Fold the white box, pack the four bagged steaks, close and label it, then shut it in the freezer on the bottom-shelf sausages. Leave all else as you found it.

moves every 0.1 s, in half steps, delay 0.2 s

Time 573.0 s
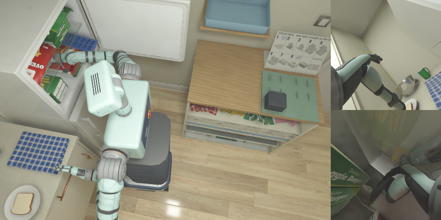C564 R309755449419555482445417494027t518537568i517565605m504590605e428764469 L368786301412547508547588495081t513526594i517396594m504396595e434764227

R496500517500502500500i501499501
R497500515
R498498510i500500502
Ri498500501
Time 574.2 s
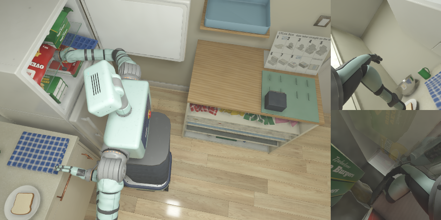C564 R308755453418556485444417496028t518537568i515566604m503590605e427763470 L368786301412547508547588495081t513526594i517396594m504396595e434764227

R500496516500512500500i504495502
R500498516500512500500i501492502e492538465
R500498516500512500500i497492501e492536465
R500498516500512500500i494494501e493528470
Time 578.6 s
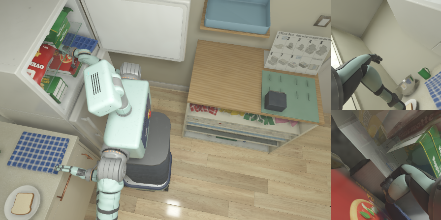C564 R330756478423556530448417520000t518537568i514541605m505537564e435789444 L368786301412547508547588495081t513526594i517396594m504396595e434764227

R485498516500504500500
R478498524500506500500
R473500530500508500500
R472502532500506500500
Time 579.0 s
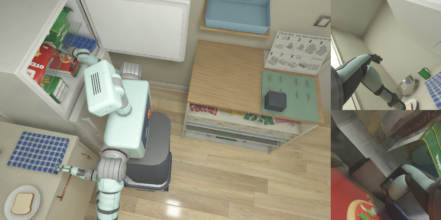C564 R327756481423556532448417521000t518537568i514540605m505536563e432788444 L368786301412547508547588495081t513526594i517396594m504396595e434764227

R474500528500506500500
R477498519
R482496510
R485496504
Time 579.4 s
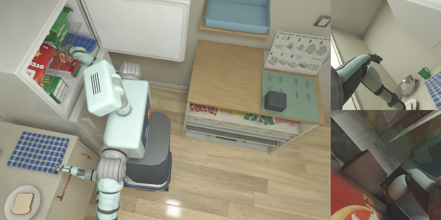C564 R321757487425556535449417524000t518537568i514540605m505536563e426785444 L368786301412547508547588495081t513526594i517396594m504396595e434764227

R487496503
R485496504
R484498503
R483498504
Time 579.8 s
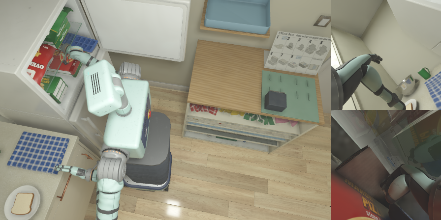C564 R317757488425556536449417524000t518537568i515539604m505536563e422783445 L368786301412547508547588495081t513526594i517396594m504396595e434764227

R481498506i499503501
R483498504i499504501
R484496503
R487496503i499504501
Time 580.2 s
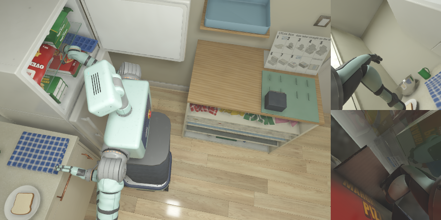C564 R313757489425556536449417524000t518537568i515538604m505536563e419782445 L368786301412547508547588495081t513526594i517396594m504396595e434764227

R490496503
R494496500
Ri499505502
hold
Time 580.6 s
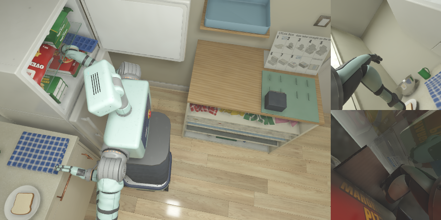C564 R310757490425556536449417524000t518537568i515537603m505536563e418780445 L368786301412547508547588495081t513526594i517396594m504396595e434764227

Ri499506502
Ri499507502
R501498502500502500500i499508502
R504498502
R508496504500504500500
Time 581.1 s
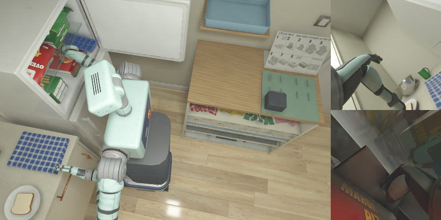C564 R310757490425556536449417524000t518537568i515538604m505536563e417780445 L368786301412547508547588495081t513526594i517396594m504396595e434764227

R510496505500506500500i499508502
R505496506500506500500i499504501
R501496507500506500500i499500500
R495496507i500499500
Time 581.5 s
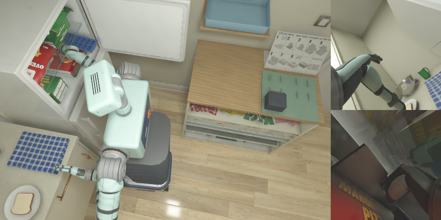C564 R311757491427556539450417526000t518537568i514542605m505536563e417781443 L368786301412547508547588495081t513526594i517396594m504396595e434764227

R490494506
R484496506
R478500505
R474502506
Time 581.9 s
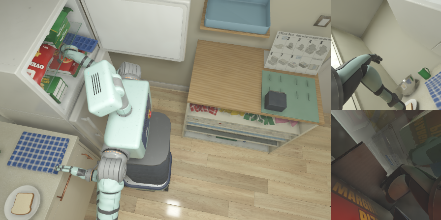C564 R310756492427556540451417527000t518537568i515536603m505536563e414780442 L368786301412547508547588495081t513526594i517396594m504396595e434764227

R472498508i499506502
R474500506
R471502506i498510504
R465504506i497514506
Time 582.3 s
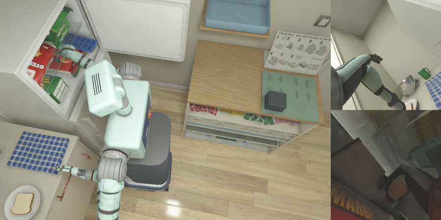C564 R306755493427556540451417527000t518537568i516530600m505536563e411777443 L369785301412547508546588495081t513526594i517396594m504396595e434764227

R461506504500500500500i496519508
R457508505i496519508
R450514506i495525510
R443514507i495528511
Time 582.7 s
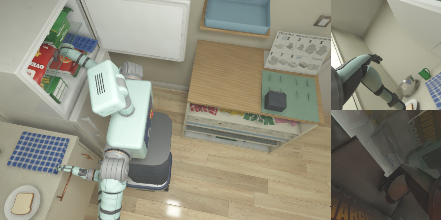C564 R305754494427556540451417527000t518535568i518524596m505536563e408774443 L370785301412546508546589495081t513526594i517396594m504396595e433764227

R436514507t500502500i494531512
R477512504500500497500i494534512 B500500500
Ri493537513
Ri494531509
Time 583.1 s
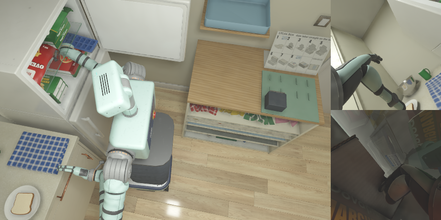C564 R305754494426555539451416525000t518536568i517528598m505536563e408773444 L370785301412546508546589495081t513526594i517396594m504396595e432764227

Ri493538510
Ri493539510
R475510505i493539510
R475510505i493539509
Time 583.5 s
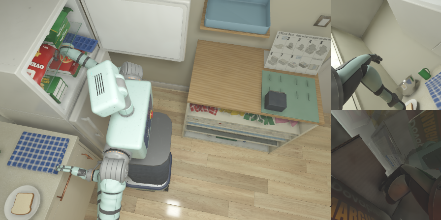C564 R305754494427556539450417526000t518535568i517527598m505536563e409774444 L370785301412546508546589495081t513526594i517396594m504396595e433764227

R478510505i493540508
R480510507i493537508
R481510506i493537508m500501499
R482510507i493538507
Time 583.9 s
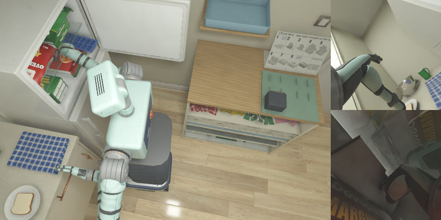C564 R305754493427556539450417526000t518536568i516530600m505536563e410775444 L369785301412546509546589495081t513526594i517396594m504396595e433764227

R481510508i493538506
R482510510i493538506
R484510509i493539505
Ri493539505m500500501
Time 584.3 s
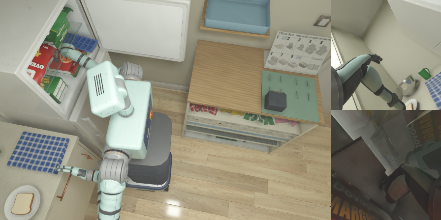C564 R306754493427556539450417526000t518537568i516534602m505537562e410776444 L369785300412547509546589496081t513526594i517396594m504396595e433764227

hold
Ri494536503
hold
Ri494534503m500499501
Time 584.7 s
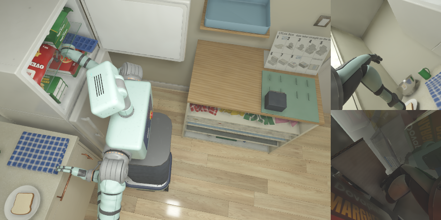C564 R307754492427556539451417526000t518537568i515539604m505537562e411776444 L369785300412546509546589496081t513526594i517396594m504396595e433764227

Ri494533503
R479514515
R480516514i494532503
R482520516
R482524516
R482528516i495528501m500501499
R480530517i495527501
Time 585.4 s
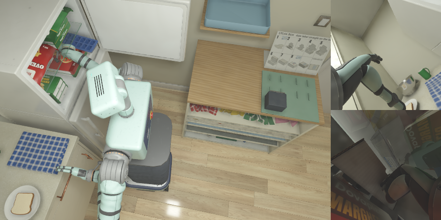C564 R307754492427555540451417526000t518537568i514544606m505536563e411777443 L369785300412546509546589496081t513526594i517396594m504396595e433764227

R479530518i496524500
R479530518i496522500
R480526517i496521500
R480522517i496520500
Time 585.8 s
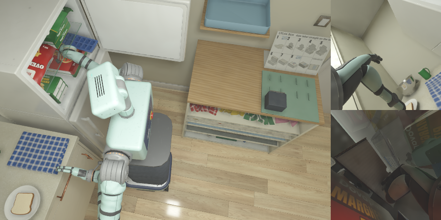C564 R308756492426555540452416525000t518537568i513548607m505537562e412778443 L370785300412546509546589496081t513526594i517396594m504396595e433764227

R483520517i497519500
R486520514i497518500
R488516513i497516500
R489512512i497515500
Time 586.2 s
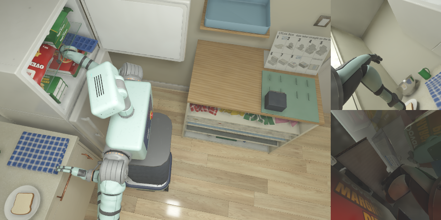C564 R309757492427555540451416525000t518537568i513548607m505537562e414779443 L369785300412547509546589496081t513526594i517396594m504396595e433764227

R495510510i497513500
R501508507i498512500
R504506505i498511500
R504502502i498509500
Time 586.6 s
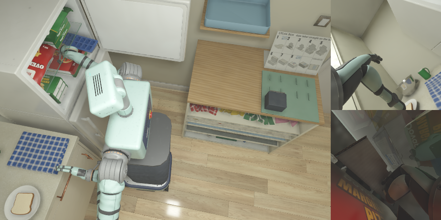C564 R310758492427556540451417526000t518537568i513550607m505537562e415780443 L368786301412547508547588495081t513526594i517396594m504396595e433764227

Ri498507500
R501496502i499505500
Ri499504500
Ri499503500
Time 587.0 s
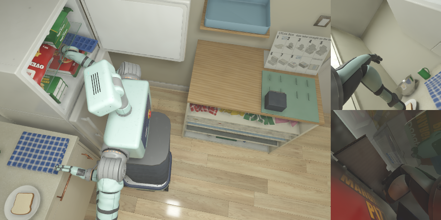C564 R310759493428556540450417526000t518537568i513551607m505537562e416781443 L368786301412547508547588495081t513526594i517396594m504396595e433764227

Ri499502500
Ri499502500
Ri499500500
R503496497i500500499
R506496498i500499499
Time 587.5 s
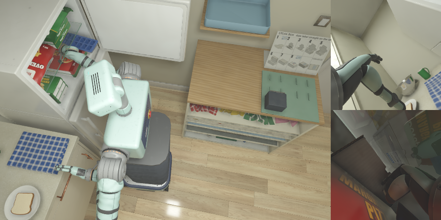C564 R310759493428556540450417526000t518537568i513548607m505537562e416781443 L368786301412547508547588495081t513526594i517396594m504396595e433764227

R509494498i501495499
R510494497i501493499
R510494497
R510494497
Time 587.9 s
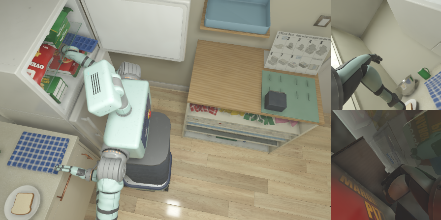C564 R311759492428556540450417526000t518537568i514545606m505537562e417781442 L368786301412547508547588495081t513526594i517396594m504396595e434764227

R513494494
R515494493
R513494494
R510496497
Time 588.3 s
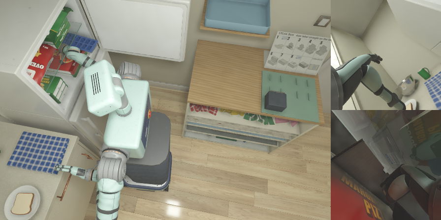C564 R314758491428556540450417526000t518537568i514540605m505537562e418783442 L368786301412547508547588495081t513526594i517396594m504396595e434764227

hold
hold
R500500494497502500500
R497502487493504498500
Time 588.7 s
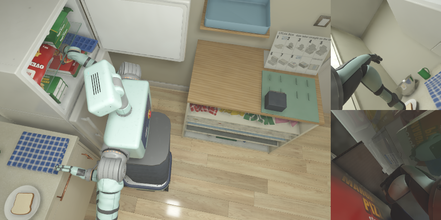C564 R315758490428556540450417526000t518537568i514540605m505537562e419783442 L368786301412547508547588495081t513526594i517396594m504396595e434764227

R493504482492504496500
R492504478492504496500
R492504478490506495500
R492506481490506495500
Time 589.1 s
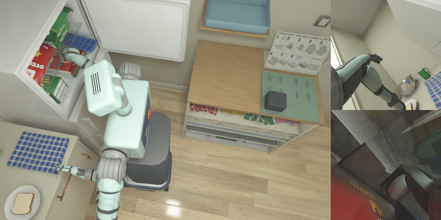C564 R313760487430560539449420532000t518537568i514540605m505537562e416784436 L368786301412547508547588495081t513526594i517396594m504396595e433764227

R490506485492506496500
R489508491495504497500
R489506493496504495500
R490506495496504495500e489494493
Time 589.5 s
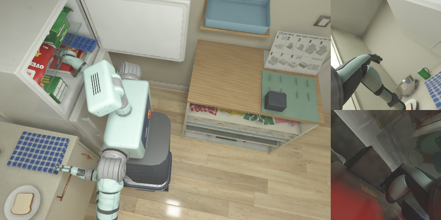C564 R310762483434565538448424539000t518537568i514540605m505537562e411783430 L368786301412547508547588495081t513526594i517396594m504396595e433764227

R490502498e494494505
R491500502e495494510
R492498506498500501500e495494510
R495496507e494492508
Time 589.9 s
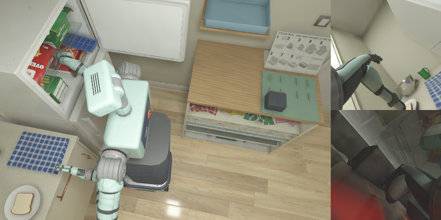C564 R308764483436567538447426541000t518537568i514540605m505537562e409782430 L368786301412547508547588495081t513526594i517396594m504396595e433764227

R497496505e495494504
R497496505e495494504
R497498505e495496504
R495498507e495496504
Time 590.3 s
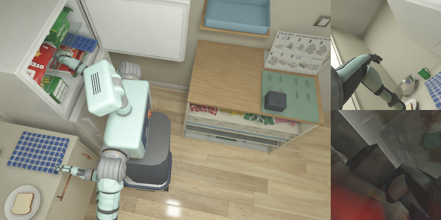C564 R306763484435567537448426542000t518537568i515538604m505537562e408781431 L368786301412547508547588495081t513526594i517396594m504396595e433763227

R494500508e495496507
R494500508i499506502
R494500508
R492500509i498509503
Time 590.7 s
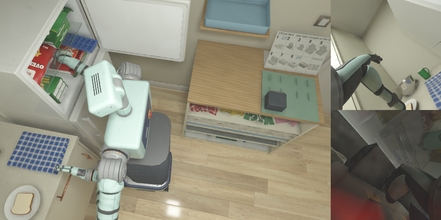C564 R306763485435567537448426542000t518537568i515535602m505537562e408780432 L368786301412547509547588495081t513526594i517396594m504396595e433764227

R492502509i498511504
Ri498513505
R494504508i497514505
Ri497515505
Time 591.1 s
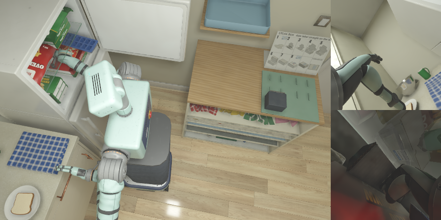C564 R305763485435567537448426542000t518537568i516533601m505537562e407779433 L368786301412547509547588495081t513526594i517396594m504396595e433764227

hold
Ri498514505
R492502509500502500500t500501500i497516505
Ri497517505
R492502512
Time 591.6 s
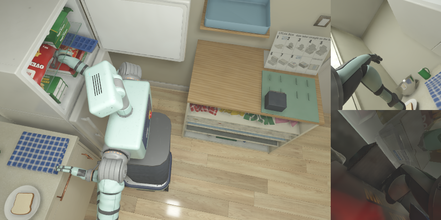C564 R306763485435567537447426542000t518536568i516533602m505537562e407779432 L369786301412547509546588495081t513526594i517396594m504396595e433764227

R493502516500502500500i497519506
R493502516i497520506
R491502518500504500500i496521506
R493502519i496524506
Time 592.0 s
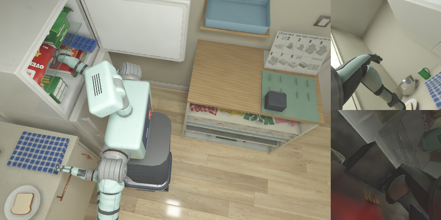C564 R306763486436567538448426542000t518536568i516532601m505537562e407779433 L369786300412547509546588495081t513526594i517396594m504396595e433764227

R491502518i496525506
R491500518500502500500i495527506
R491500518500504500500
R489502515i496527505
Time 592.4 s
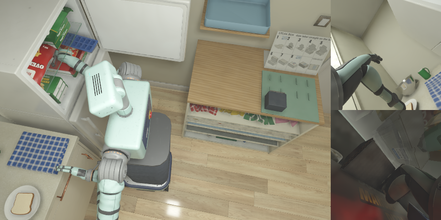C564 R306762488437567539448426543000t518536568i516533602m505537562e407778433 L369786300412547509546588495081t513526594i517396594m504396595e433764227

Ri496527505
Ri495528505
Ri495529505
hold
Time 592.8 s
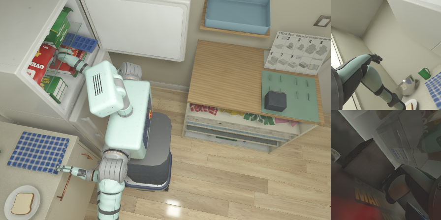C564 R307762489437567540448426544000t518537568i516534602m505537562e406778433 L369785300412547509546588495081t513526594i517396594m504396595e433764227

Ri495530505
R488506510i495530505
R489506509i495531505
R491508505i495531505
R493508504i495532504
R493508504i495531504
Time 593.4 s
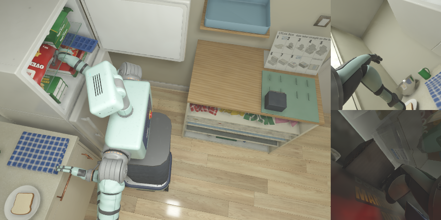C564 R307762489437567540448426544000t518537568i515537603m505537562e407779433 L369785300412547509546588495081t513526594i517396594m504396595e433764227

R494506505i495530503
R495504504i496529503
R495504504i496527502
R495504504i497523501
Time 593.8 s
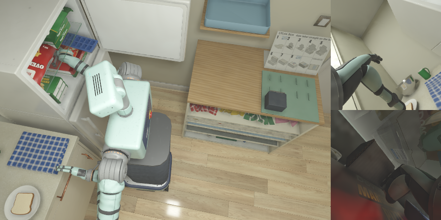C564 R308763488437567540449426544000t518537568i514545606m505537562e408780432 L369786301412547509546588495081t513526594i517396594m504396595e433764227

R495504504i498514501
R503500500i500496499
R510496497i501492499
R518492493500496503500i502486498
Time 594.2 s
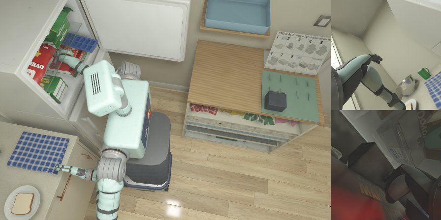C564 R308764488437567540449426544000t518537568i511560608m505537562e408781432 L367786301412547508547588495081t513526594i517396594m504396595e433764227

R524486488498492507500i502487497
R525482486498490510500
R525482484498486510500i501495499
R523482475496484511500
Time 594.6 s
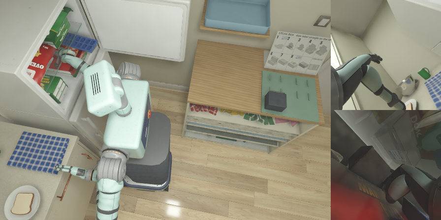C564 R312761486433565536450424542000t518537568i514541605m505537562e413783433 L368786301412547508547588495081t513526594i517396594m504396595e434764227

R523482468495482512500i500501500
R523484462492480512500
R523484459490480513500
R520486465492484512500
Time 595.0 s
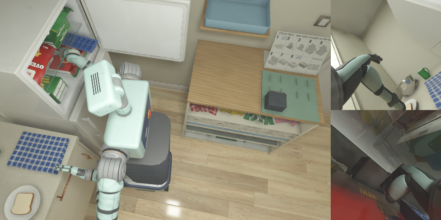C564 R316758478423560524451422539000t518537568i515540604m505537562e421787436 L368786301412547508547588495081t513526594i517396594m504396595e433764227

R514490473494488508500
R507494486
R503496497
hold
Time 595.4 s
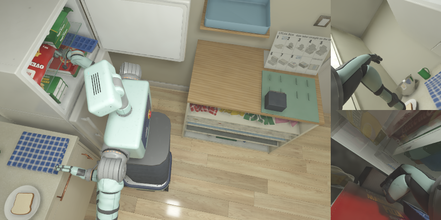C564 R319756472418556514452421538000t518537568i515540604m505537562e425788437 L368786301412547508547588495081t513526594i517396594m504396595e433764227

hold
hold
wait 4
R498498513503502500500
R494498526507506499500
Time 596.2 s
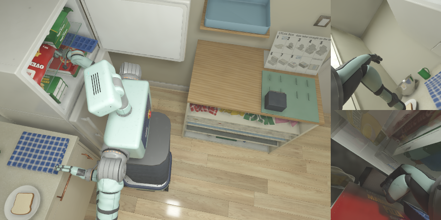C564 R319756472418556514452421538000t518537568i515540604m505537562e425788437 L368786301412547508547588495081t513526594i517396594m504396595e433764227

R490496537510510499500
R485496544512512498500
R481496542510512497500
R481498540510510497500
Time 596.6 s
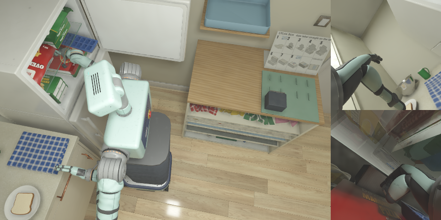C564 R317756479420555522454419536000t518537568i515540604m505537562e422786439 L368786301412547508547588495081t513526594i517396594m504396595e433764227

R480498535507510496500
R479494531506510498500
R481494530506508498500
R481496527506508498500
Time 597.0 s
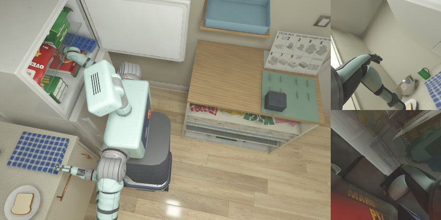C564 R312756488423556531454418534000t518537568i515540604m505537562e416782440 L368786301412547508547588495081t513526594i517396594m504396595e433764227

R481496521505506496500
R483496514503504497500
R484496509
R485496504
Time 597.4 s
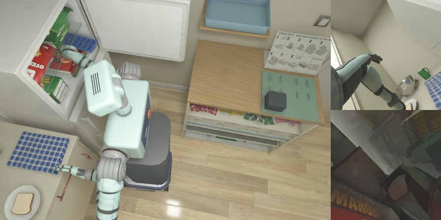C564 R307756493426556537454418533000t518537568i515540604m505537562e411778441 L368786301412547508547588495081t513526594i517396594m504396595e433764227

R490496503i499503501
R491496502i499503501
hold
hold
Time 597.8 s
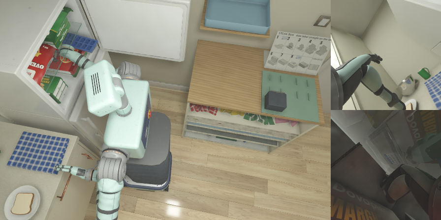C564 R304756494426556538454418533000t518537568i515540604m505537562e408776441 L368786301412547508547588495081t513526594i517396594m504396595e433764227

hold
R497498500
R493500501499500498500
R488504502496500495500
R487506503496500493500
